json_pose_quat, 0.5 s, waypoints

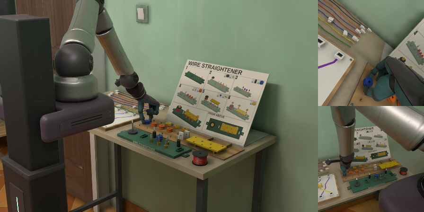R 566 221 17, 0 0 -100, 100 1 0, 13, tips 15 27 124, 15 65 126, 6 44 74, -10 40 66, -21 39 59. Base. Camera -634 -1068 632, 67 68 -30, 71 -70 0
{"arm": {"position": [0.566, 0.221, 0.017], "rotation": [0.000, 0.704, 0.711, 0.001], "gripper": 0.013, "thumb": [0.015, 0.027, 0.124], "index": [0.015, 0.065, 0.126], "middle": [0.006, 0.044, 0.074], "ring": [-0.010, 0.040, 0.066], "little": [-0.021, 0.039, 0.059]}, "base": [0.000, 0.000, 0.000]}

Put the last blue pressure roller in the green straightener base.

{"arm": {"position": [0.564, 0.218, 0.028], "gripper": 0.000, "thumb": [0.016, 0.037, 0.123], "index": [0.016, 0.056, 0.124], "middle": [0.006, 0.044, 0.070], "ring": [-0.010, 0.040, 0.062], "little": [-0.020, 0.039, 0.056]}}
